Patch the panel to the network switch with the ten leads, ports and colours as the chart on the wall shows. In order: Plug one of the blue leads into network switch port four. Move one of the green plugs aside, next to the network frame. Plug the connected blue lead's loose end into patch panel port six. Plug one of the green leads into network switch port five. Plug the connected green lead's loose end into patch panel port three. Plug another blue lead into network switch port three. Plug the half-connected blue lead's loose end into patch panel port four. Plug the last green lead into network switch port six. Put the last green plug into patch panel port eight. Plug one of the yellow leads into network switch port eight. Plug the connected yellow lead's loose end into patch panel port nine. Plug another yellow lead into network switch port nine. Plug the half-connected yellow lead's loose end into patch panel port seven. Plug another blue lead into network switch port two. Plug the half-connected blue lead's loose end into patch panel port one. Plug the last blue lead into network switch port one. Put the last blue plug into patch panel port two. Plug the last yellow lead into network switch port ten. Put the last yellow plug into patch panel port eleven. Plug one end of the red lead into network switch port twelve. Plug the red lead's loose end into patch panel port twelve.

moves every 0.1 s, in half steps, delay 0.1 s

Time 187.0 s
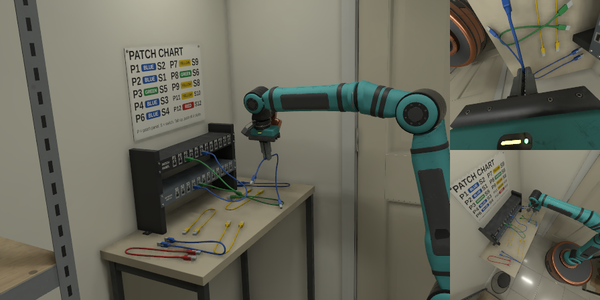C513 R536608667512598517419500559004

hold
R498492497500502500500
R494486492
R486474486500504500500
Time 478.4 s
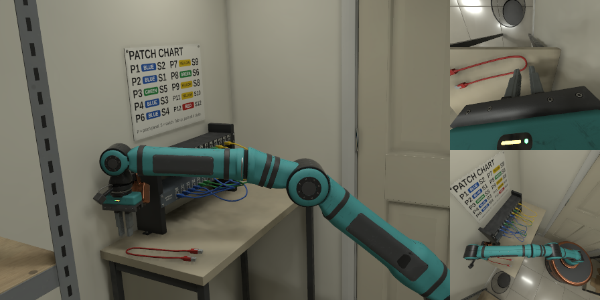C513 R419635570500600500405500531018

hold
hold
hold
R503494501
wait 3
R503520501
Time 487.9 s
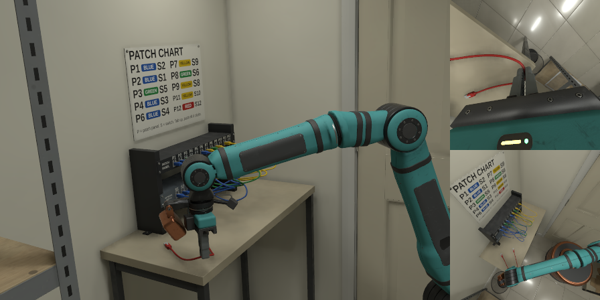C513 R480641531500600500532500405005

R503548497
hold
hold
hold
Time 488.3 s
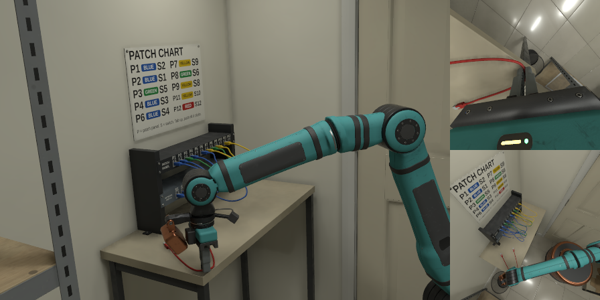C513 R480647531500600500532500405005

hold
R502498501500500500518
R502494501
R501470503499502502500
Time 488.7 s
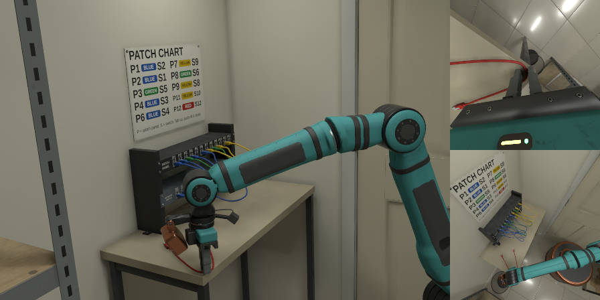C513 R480647531500600500532500405023

R500444506499510504500
R493424521497536516500
R483420539496564526500
R473426553498588539500
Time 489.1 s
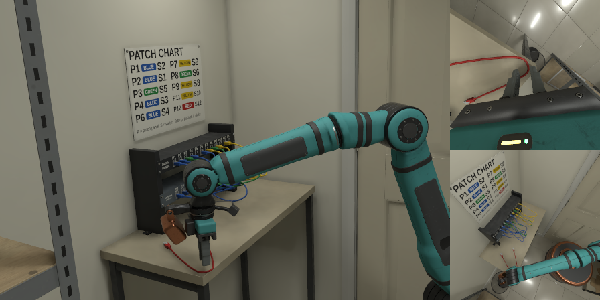C513 R478638533494600499518500402023

R470436562503602543500
R466446565509608546500
R466448567514610547500
R466452567521608544500
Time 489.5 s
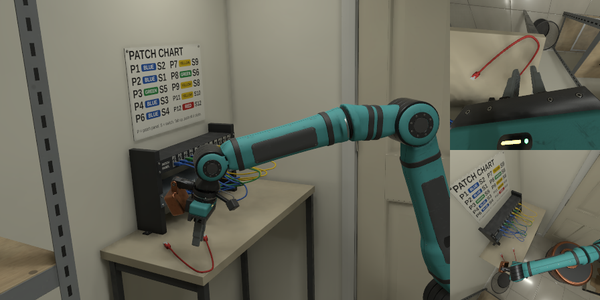C513 R473629543474596512462501408023

R467452565526606540500
R467454565533604536500
R469456560535598530500
R476462549532582521500
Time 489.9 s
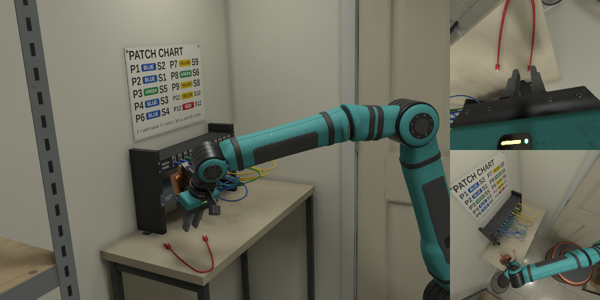C513 R468623553471586542418500443023

R483470536526562514500
R492480525518538509500
hold
hold
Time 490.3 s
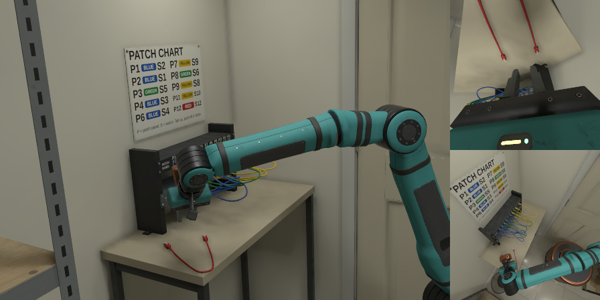C513 R465619558479579557406499467023

hold
hold
hold
R490512510506496501500
R473528521512492502500
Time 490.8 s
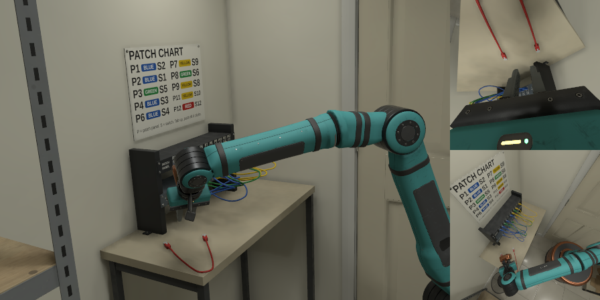C513 R465619558480578559405499468023

R452550537519486506500
R437566548525482509500
R432580556526478512500
R432586558526478512500
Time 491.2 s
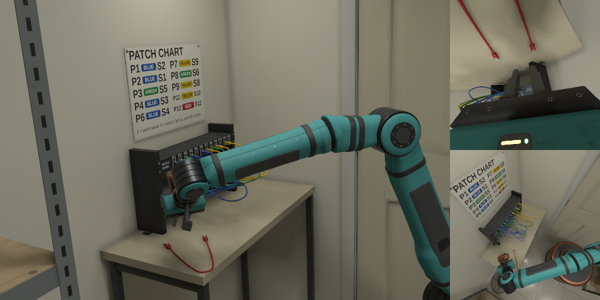C513 R458627564473572564408500461023

R450584549518484509500
R466576536
R482564524
R490548518501498503500
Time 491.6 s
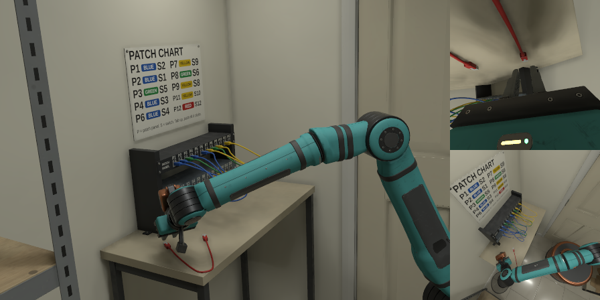C513 R449641571465564568411501454023

R496532511
R500516506
hold
hold
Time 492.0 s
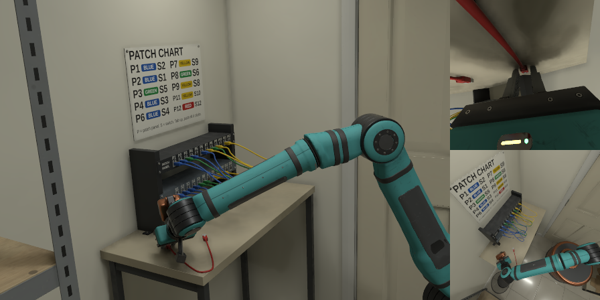C513 R448646573464563568412500453023

hold
R502496501500500500477
hold
hold
hold
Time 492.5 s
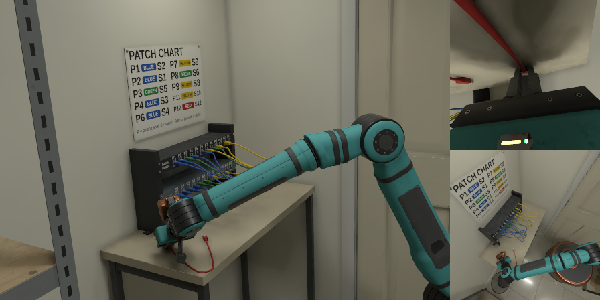C513 R448646573464564568412500453013

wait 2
R503470499
R503440499500498500500
R502402501500496500500
R502374501499492502500
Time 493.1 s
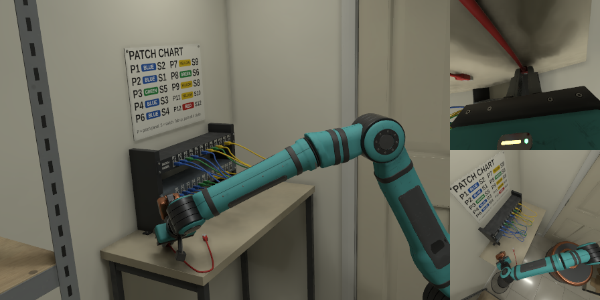C513 R448641573464564568412500453013

R499346502499488502500
R499326502499484502500
R504314500502480501500
R511308494502476501500
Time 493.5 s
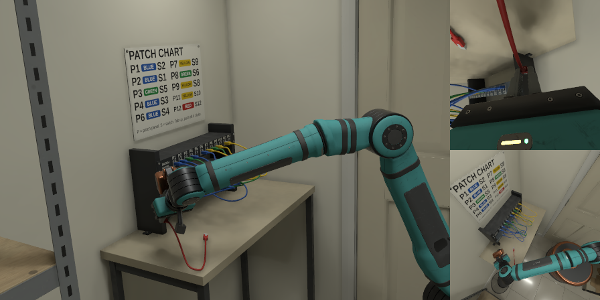C513 R448618573459564566415500447013

R526308485502474501500
R542312476499472502500
R558316467499472502500
R568322460501472503500
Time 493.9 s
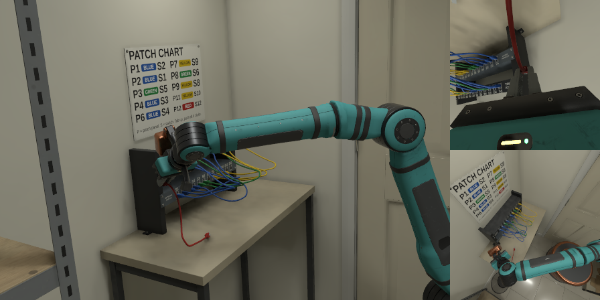C513 R452589571451563560423500436013

R576326460502472501500
R582330468502472501500
R590342498500472500500
R599362536500474500500
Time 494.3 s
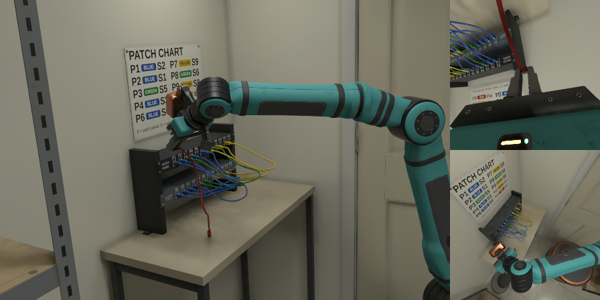C513 R463562565442563552434501425013

R602392581499476502500
R602424614499480501500
R600450636500484500500
R597466646500488500500
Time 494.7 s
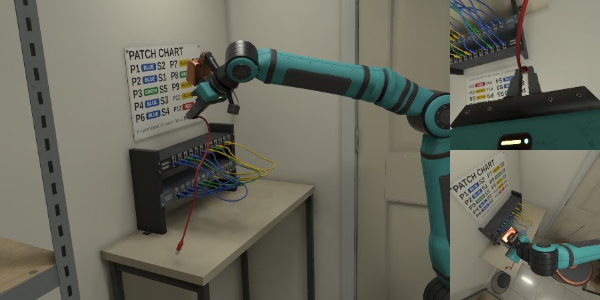C513 R478546577436563543444500417013

R598478649
R597486650
R598492651
R597494651
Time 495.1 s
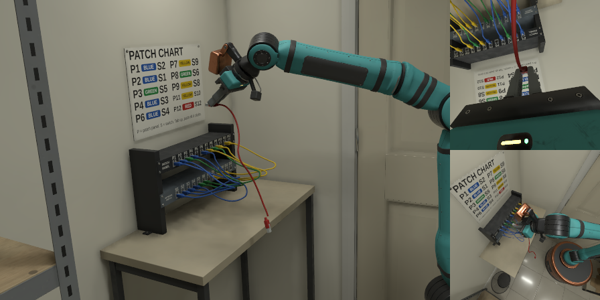C513 R493543600434563540448500415013

R598496653
R598496653
R598496653
R597496652
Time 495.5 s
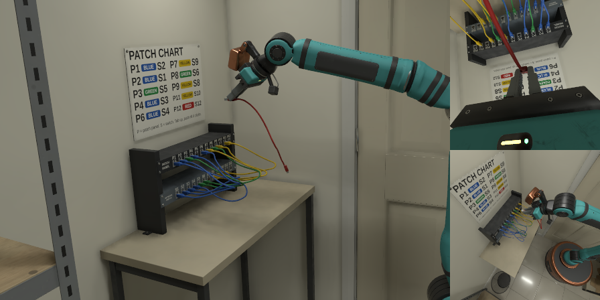C513 R507543624434563540448499415013

R597498652
R595498653
R591498654
R582498659
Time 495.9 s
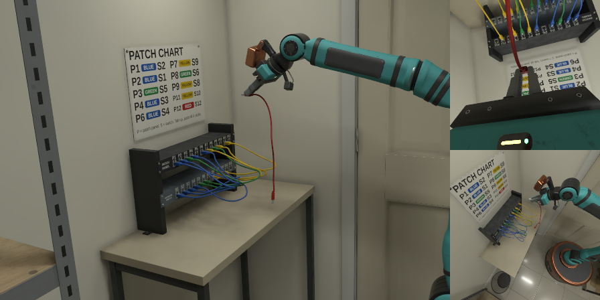C513 R522543648434563540448499415013

R562502666
R540504672
R514510675
R493510675
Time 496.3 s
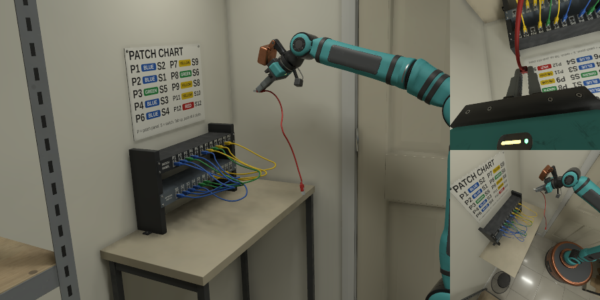C513 R531543674434563540448500415013

R479512671
R474512663501500502500
R476510637
R483506605
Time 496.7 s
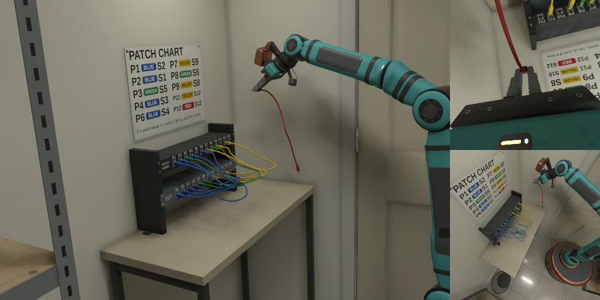C513 R528546701434563540448500415013

R488502563
hold
R499498508
hold
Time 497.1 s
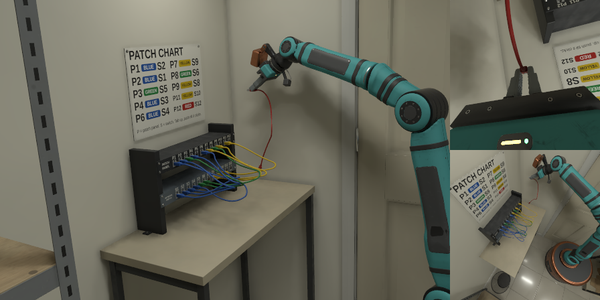C513 R526546712433563540448500415013

hold
hold
hold
R500496497
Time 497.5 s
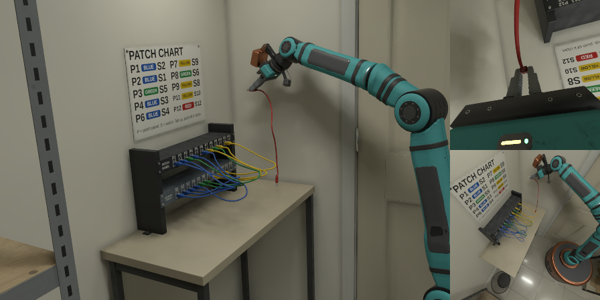C513 R526547712434563541448500415013

hold
hold
hold
hold
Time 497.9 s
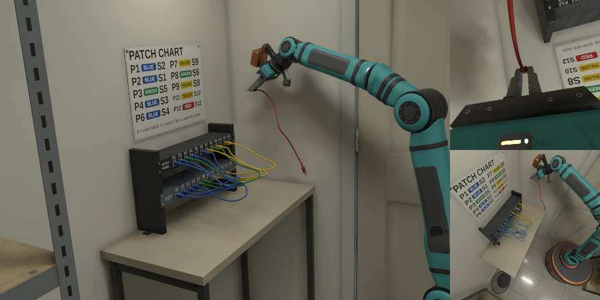C513 R526546712434563541448500415013

hold
hold
hold
hold
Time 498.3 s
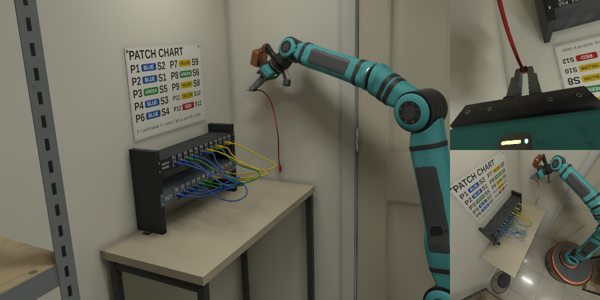C513 R526546712434563541448500415013

hold
hold
hold
hold
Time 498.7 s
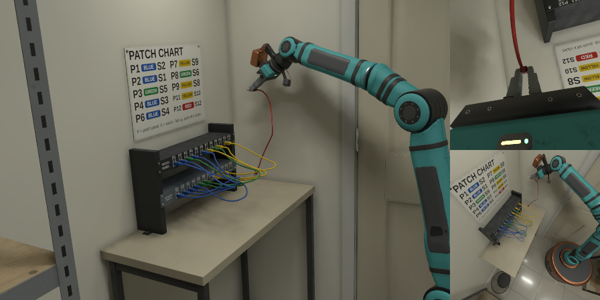C513 R526546712434563541448500415013

hold
R500522497
R500548497502498499500
R499580490
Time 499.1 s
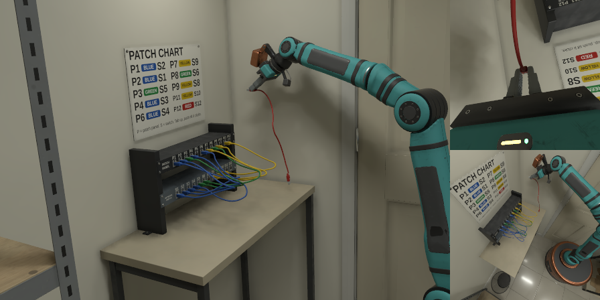C513 R526548712434563541448500415013

R498600483
R496612464
R493618446499500498500
R489622435
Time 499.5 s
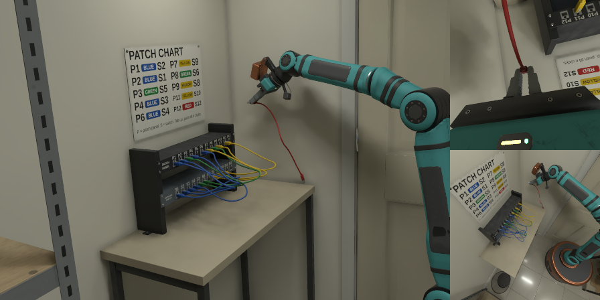C513 R525564709433563540448500414013

R488626434
R487634445
R486640456
R485646470
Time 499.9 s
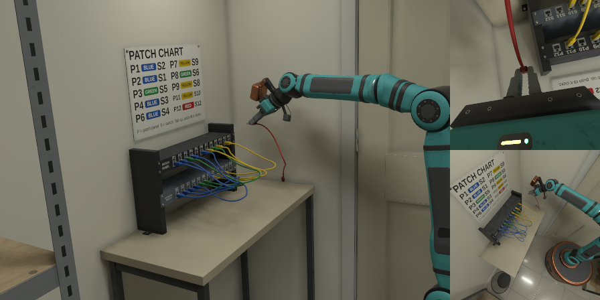C513 R523584700434563540448500414013

R485648479
R480646480
R475640474
R460610453
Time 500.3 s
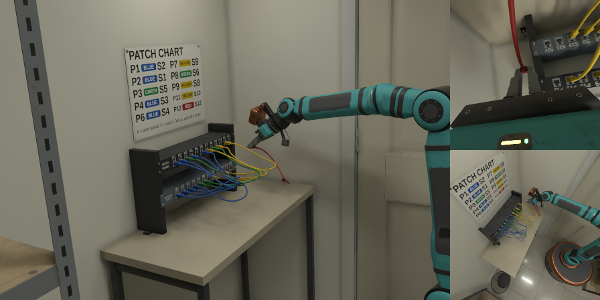C513 R520608697434563540448500414013

R446576433
R437540433
R439518447
R456504470500500500500
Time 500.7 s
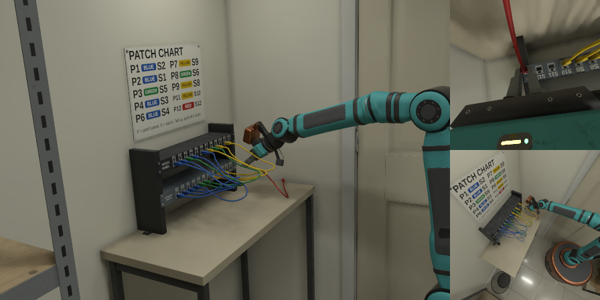C513 R512620688434563540448500415013

hold
hold
hold
hold
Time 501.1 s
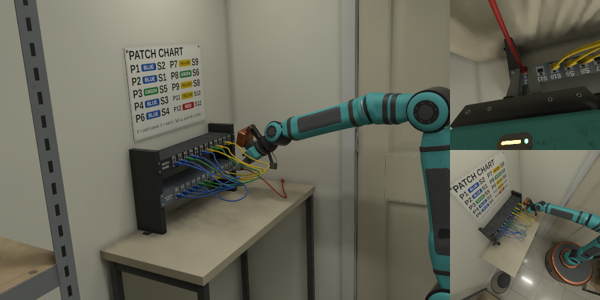C513 R507620686434563540448500414013

hold
hold
hold
R500500497
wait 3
